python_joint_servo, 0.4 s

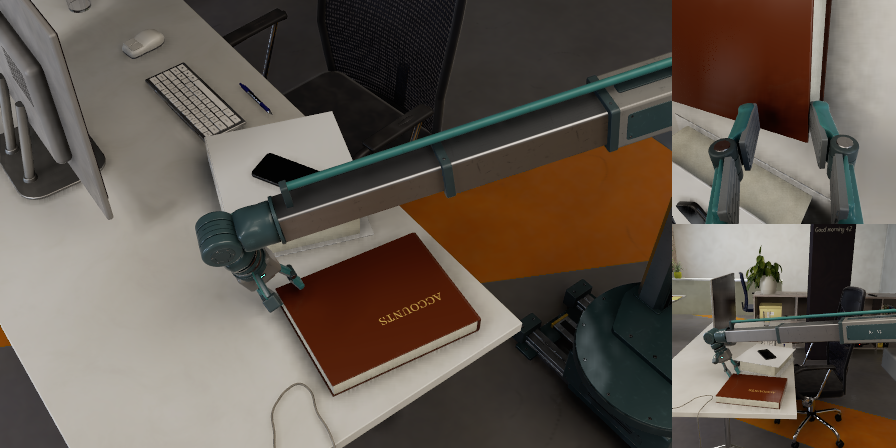R joints 22 80 262 262 -6 -108 77, 843 -344 789, -46 8 -88, 87 -14 -47, 39. Torso joints 667. Base. Camera 1345 568 2112, -38 -55 -74, -81 59 -3
arm.servo_j([0.382, 1.400, 0.262, 0.262, -0.109, -1.878, 1.340])
arm.gripper.move(0.039)
torso.move(0.667)
base.move(0.000, 0.000, 0.000)

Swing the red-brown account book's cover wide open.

arm.servo_j([0.385, 1.445, 0.251, 0.251, -0.100, -1.872, 1.337])
